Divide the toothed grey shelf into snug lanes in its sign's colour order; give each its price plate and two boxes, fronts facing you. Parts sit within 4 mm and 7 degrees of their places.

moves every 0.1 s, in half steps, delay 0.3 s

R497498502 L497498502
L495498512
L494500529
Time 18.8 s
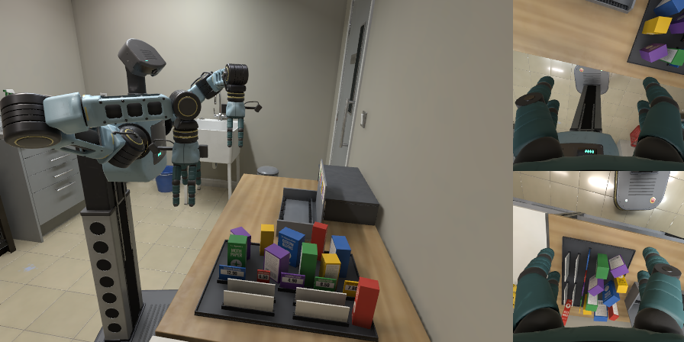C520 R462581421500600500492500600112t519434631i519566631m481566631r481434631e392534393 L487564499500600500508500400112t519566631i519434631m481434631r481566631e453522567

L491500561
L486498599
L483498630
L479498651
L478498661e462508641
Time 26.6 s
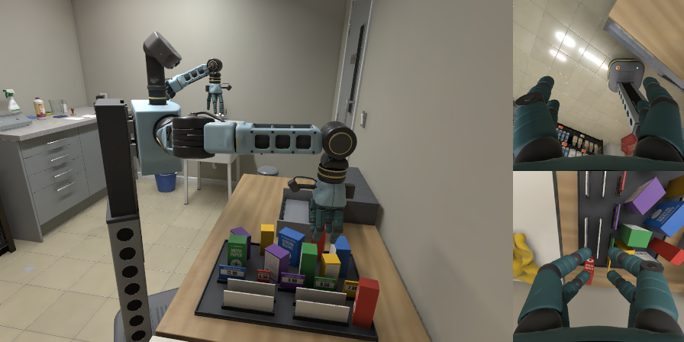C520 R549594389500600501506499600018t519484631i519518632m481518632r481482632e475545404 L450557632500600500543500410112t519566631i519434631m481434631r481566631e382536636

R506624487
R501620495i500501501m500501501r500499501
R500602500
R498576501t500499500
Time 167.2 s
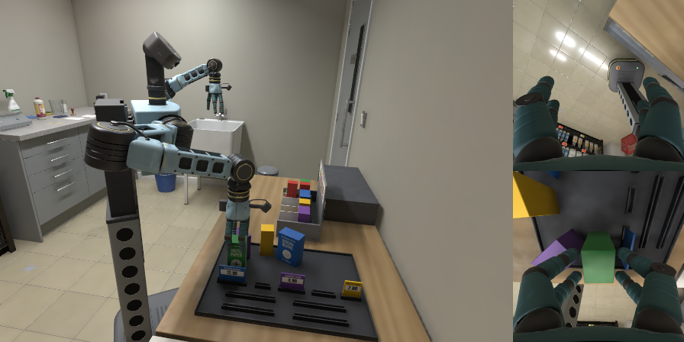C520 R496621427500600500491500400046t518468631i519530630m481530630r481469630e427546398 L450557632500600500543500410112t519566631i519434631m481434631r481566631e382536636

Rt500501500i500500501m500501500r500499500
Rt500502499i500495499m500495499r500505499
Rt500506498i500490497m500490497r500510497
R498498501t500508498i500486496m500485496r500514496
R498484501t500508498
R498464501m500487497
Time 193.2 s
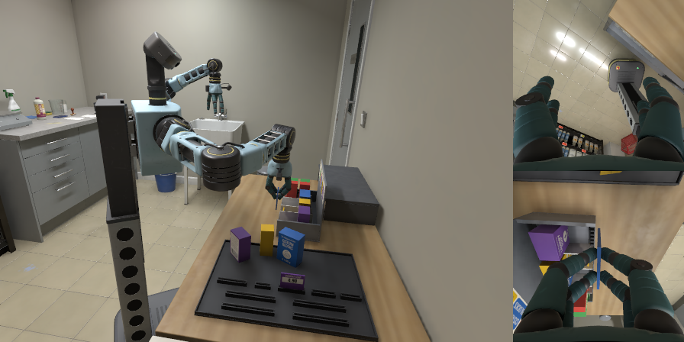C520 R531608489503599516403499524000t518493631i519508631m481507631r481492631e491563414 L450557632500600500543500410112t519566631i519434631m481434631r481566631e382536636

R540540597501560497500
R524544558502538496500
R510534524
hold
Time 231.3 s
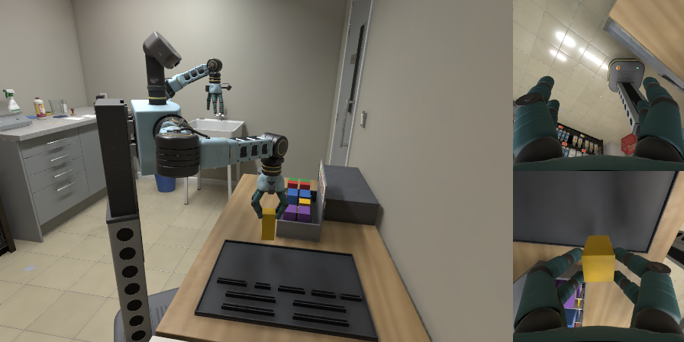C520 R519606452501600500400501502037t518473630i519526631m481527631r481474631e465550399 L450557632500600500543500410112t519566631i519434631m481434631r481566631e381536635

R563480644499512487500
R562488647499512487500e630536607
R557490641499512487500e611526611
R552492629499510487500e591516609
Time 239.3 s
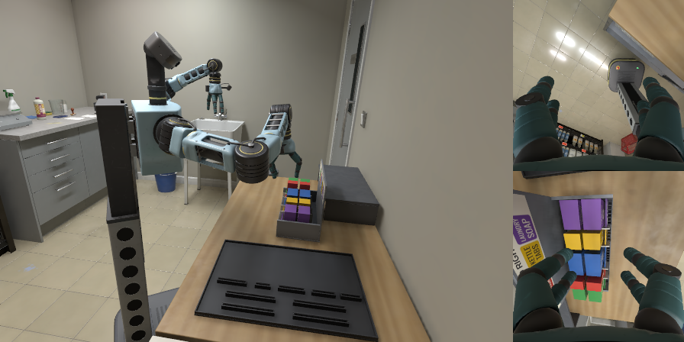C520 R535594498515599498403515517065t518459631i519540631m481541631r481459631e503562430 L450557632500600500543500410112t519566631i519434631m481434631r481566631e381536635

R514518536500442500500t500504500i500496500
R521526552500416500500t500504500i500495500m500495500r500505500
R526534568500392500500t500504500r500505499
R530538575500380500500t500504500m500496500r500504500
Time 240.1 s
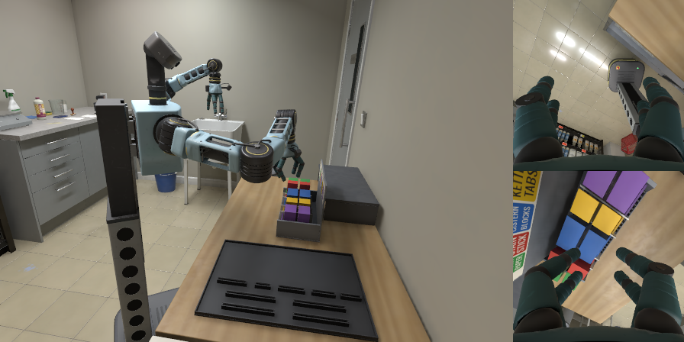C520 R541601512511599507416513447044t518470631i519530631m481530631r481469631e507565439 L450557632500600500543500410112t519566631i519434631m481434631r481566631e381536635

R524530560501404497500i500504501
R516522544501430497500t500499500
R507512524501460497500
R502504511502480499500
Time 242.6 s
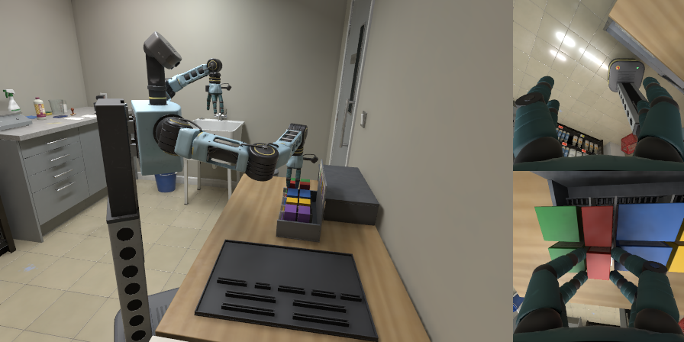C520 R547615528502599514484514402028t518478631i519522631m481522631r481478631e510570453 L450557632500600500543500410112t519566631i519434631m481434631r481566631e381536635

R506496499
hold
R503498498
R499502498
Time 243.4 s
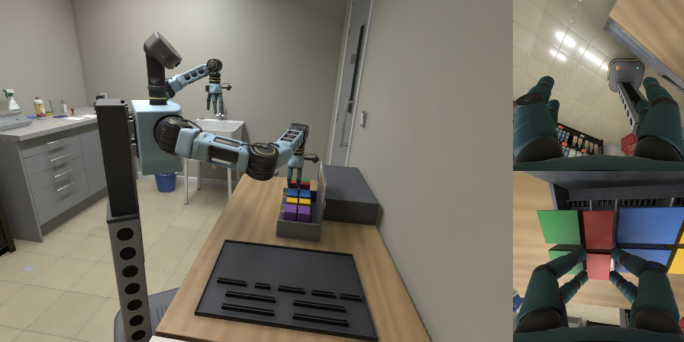C520 R548615528502599514484514402027t518479630i519522631m481522631r481478631e510569454 L450557632500600500543500410112t519566631i519434631m481434631r481566631e381536635

Rt500504499i500494498m500494498r500506498
Rt500499500i500499500m500499500r500499500
Rt500498500i500502500m500502500r500498500
Rt500496500i500504500m500504500r500496500
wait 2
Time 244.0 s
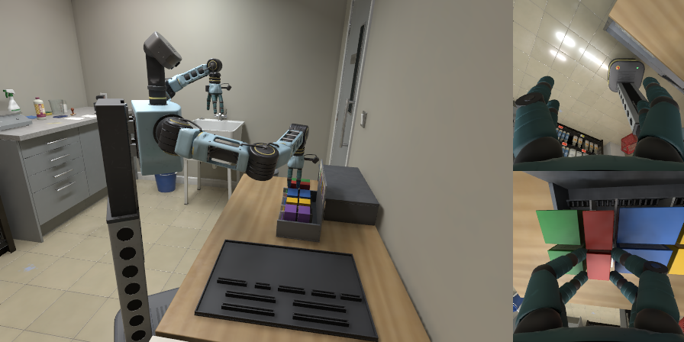C520 R548615528502599514484514402030t518477631i519523631m481523631r481477630e510570454 L450557632500600500543500410112t519566631i519434631m481434631r481566631e381536635

Rt500498500i500501500r500497500
Rt500498500
R499492498r500498501
R499480498t500497501
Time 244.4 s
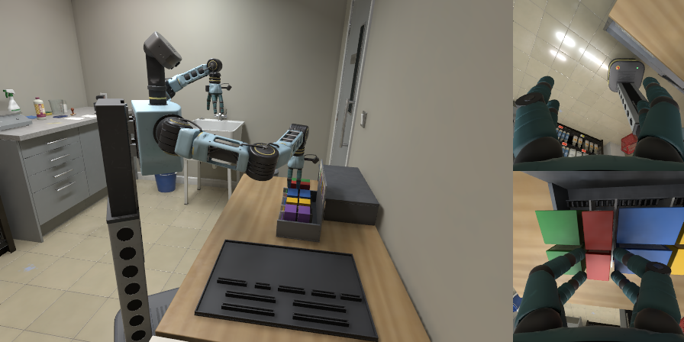C520 R548615528502599514484514402035t518476630i519527631m481526631r481475630e510570454 L450557632500600500543500410112t519566631i519434631m481434631r481566631e381536635

R492456507499500494500
R481428518492502486500
R461416541484502472500m500501500
R438420569474504455500
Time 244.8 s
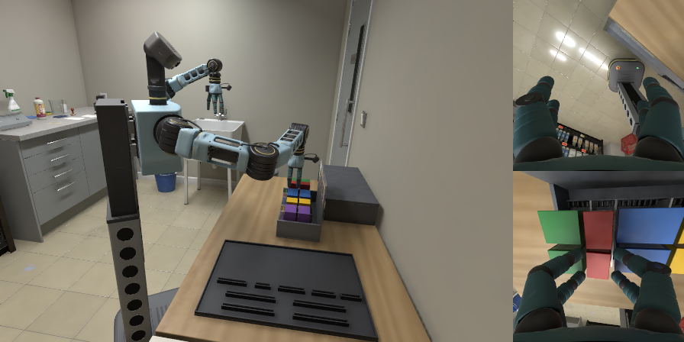C520 R548613528503599513484514402037t518473631i519527631m481526631r481473631e510569454 L450557632500600500543500410112t519566631i519434631m481434631r481566631e381536635

R430460578470504448500t500510500i500490500m500496500r500510500
R437516571473502453500t500501500i500499500m500498500r500502500
R457568549481502467500t500505499i500493499m500492499r500507499
R474600527491500480500t500505500i500495500m500496500r500505500
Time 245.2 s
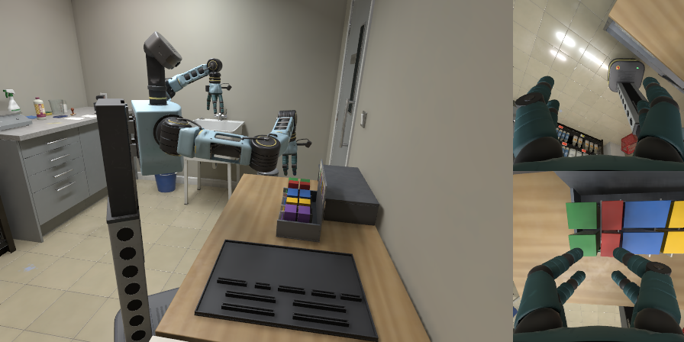C520 R541601537522598502484506401035t518474631i519525631m481526631r481474631e512563462 L450557632500600500543500410112t519566631i519434631m481434631r481566631e381536635

R486612508t500505500i500496500m500496500
R493616500t500504500i500497500m500497500
R496604498t500501500i500500501m500500501r500501500
R496582498t500504499i500495499m500495499r500506498
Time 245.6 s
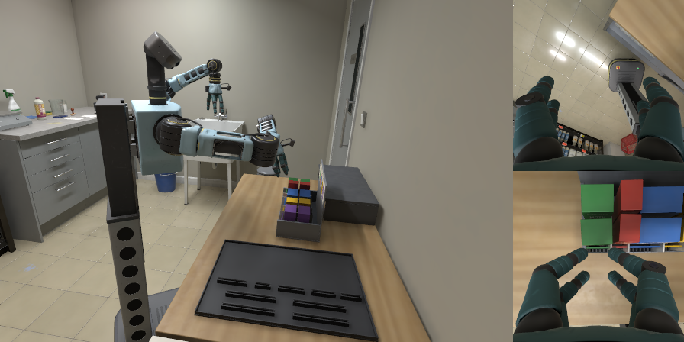C520 R536613543537593494484500401021t518481631i519519631m481521631r481481631e511567470 L450557633500600500543500410112t519566631i519434631m481434631r481566631e381536635

R497554499t500501500i500499500m500497500r500501500
R498530497t500503499i500496499m500496499r500504499
Rt500499501i500501501m500499501r500498501
Rm500500501
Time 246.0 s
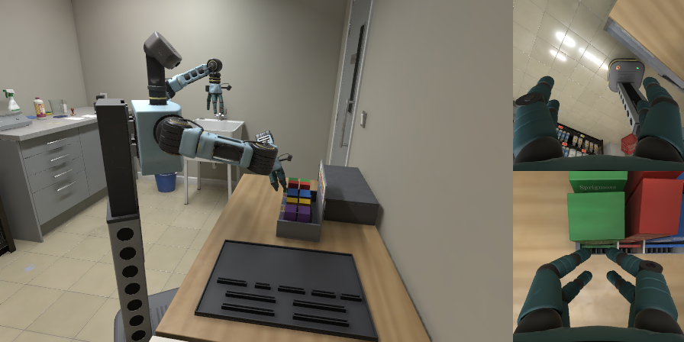C520 R536628543537593494484500401016t518484631i519516631m481518630r481485630e510573470 L450557632500600500543500410112t519566631i519434631m481434631r481566631e381536635

hold
Ri500501500
R499500498
R503502498
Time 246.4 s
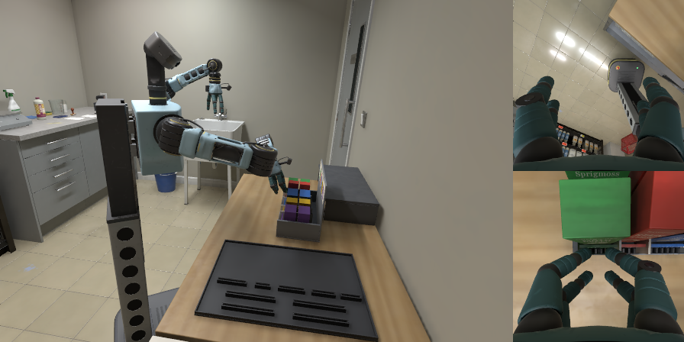C520 R536629543537593494484500401018t518483632i519517631m481517631r481483631e510573470 L450557632500600500543500410112t519566631i519434631m481434631r481566631e381536635

R509504499
R511504498
R510504497
R507502496500500500500
R507502496
R504500495
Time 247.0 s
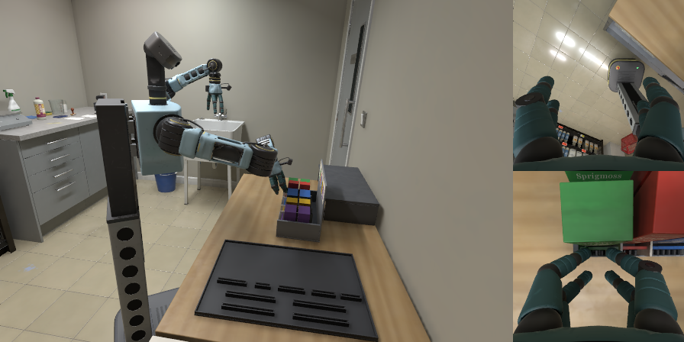C520 R537630543537593494484500401018t518483632i519517631m481517631r481483631e510573470 L450557632500600500543500410112t519566631i519434631m481434631r481566631e381536635

R504500495
hold
hold
hold
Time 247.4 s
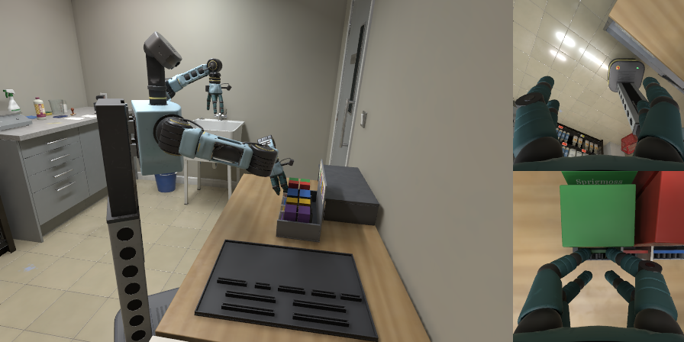C520 R538631543537593494484500401018t518483632i519517631m481517631r481483631e510574470 L450557632500600500543500410112t519566631i519434631m481434631r481566631e381536635

hold
hold
R488492500
R477480500t500495500i500505500m500505500r500495500
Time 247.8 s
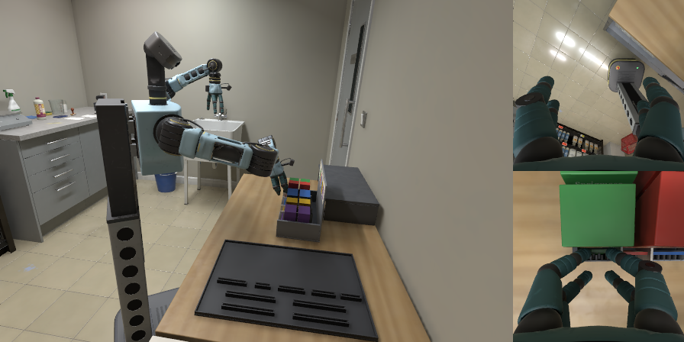C520 R538631543537593494484500401018t518483632i519517631m481517631r481483631e510573470 L450557632500600500543500410112t519566631i519434631m481434631r481566631e381536635

R468454500t500483500i500517500m500517500r500483500
R464428498t500475500i500525500m500526500r500475500
R466402497
R466384494
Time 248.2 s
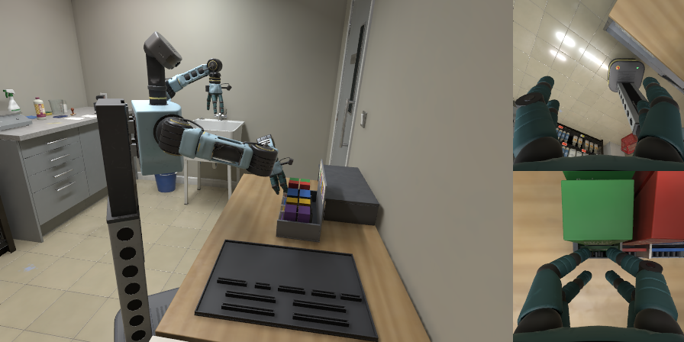C520 R536628543537593494484500401028t518477632i519522631m481522632r481478631e510573470 L450557632500600500543500410112t519566631i519434631m481434631r481566631e381536635

R466374494t500496499e508440507
R468376493e508422502
R473396493e506420503
R480424493e503428501 Le504498500
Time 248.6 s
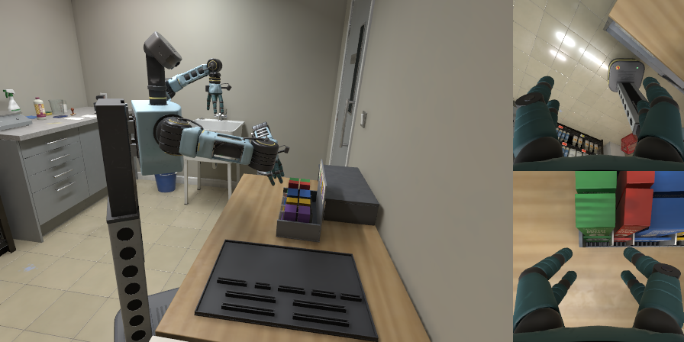C520 R531612543537593495484501401068t518458631i519542631m481542631r481458631e511566470 L450557632500600500543500410112t519566631i519434631m481434631r481566631e381536635

R488454495e500450500
Re499472503
hold
hold
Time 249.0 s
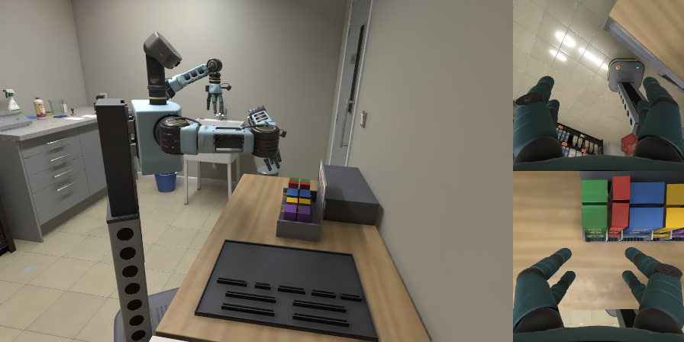C520 R527598542537593494484500401069t518457631i519542631m481543631r481458631e512555469 L450557632500600500543500410112t519566631i519434631m481434631r481566631e381536635

hold
hold
hold
hold
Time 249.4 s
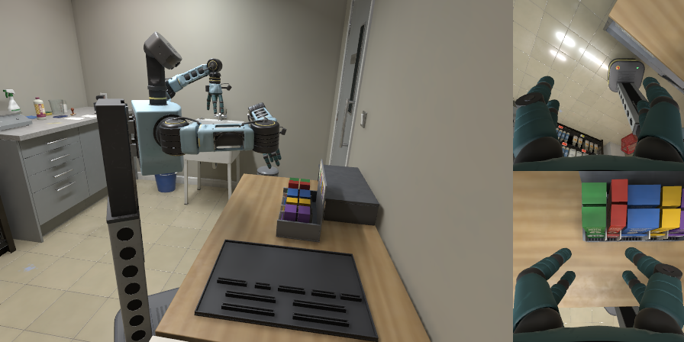C520 R527597543537593494484500401069t518457631i519542631m481543631r481458631e512553470 L450557632500600500543500410112t519566631i519434631m481434631r481566631e381536635

R500500496
hold
hold
hold
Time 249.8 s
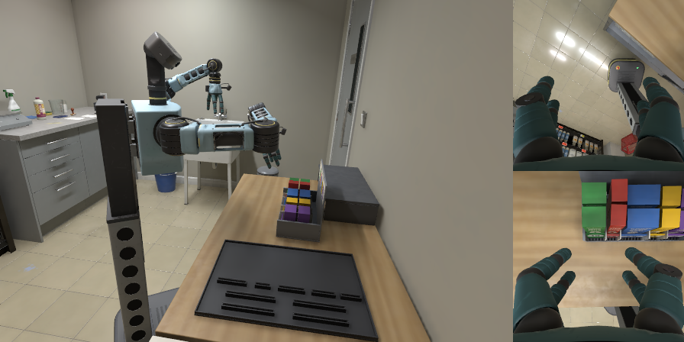C520 R527597543537593494484500401069t518457631i519542631m481543631r481458631e512553470 L450557632500600500543500410112t519566631i519434631m481434631r481566631e381536635

hold
hold
hold
hold
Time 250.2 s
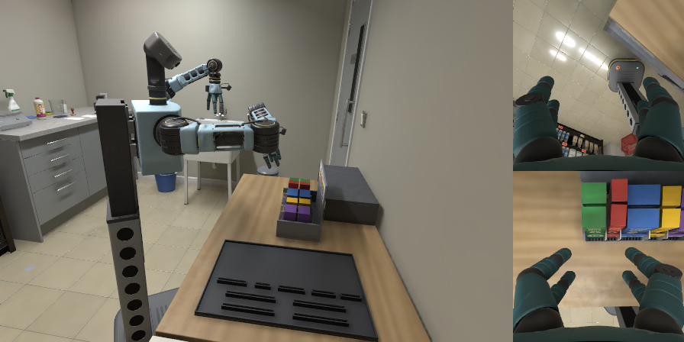C520 R527597542537593494484500401069t518457631i519542631m481543631r481458631e512553469 L450557632500600500543500410112t519566631i519434631m481434631r481566631e381536635

done
